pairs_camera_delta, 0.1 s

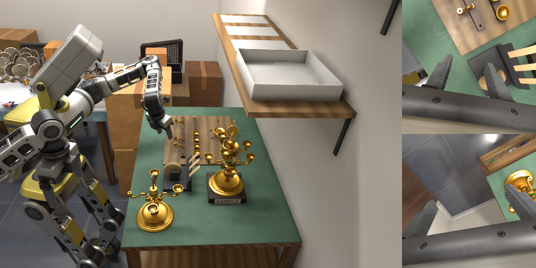R -370 148 824, -5 81 58, 21 -56 80, 110. L -160 -2 1319, 14 63 76, 79 39 -47, 53. Base. Camera 966, 5 -81 -58

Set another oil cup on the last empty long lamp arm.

R: position x=+0 y=+0 z=+0 rotation rx=-0.1 ry=+0.0 rz=+0.0 | L: position x=+24 y=-19 z=+48 rotation rx=+1.1 ry=-7.2 rz=-6.1 | base forward=+0 left=+0 turn_left=+0.0
